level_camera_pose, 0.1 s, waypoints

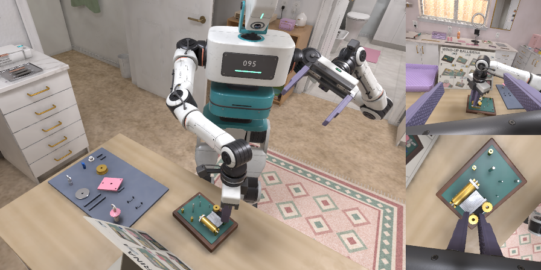R 109 694 478, 0 100 0, 11 0 99, 20. L 307 370 616, -68 30 -67, -73 -29 61, 128. Base. Camera 1562, 3 62 78, 100 -6 0
R527674370500600500511500599020 L577593404432530433427471561128 B500500500

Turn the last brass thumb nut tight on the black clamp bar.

R527673370500600500538500592000 L577592404
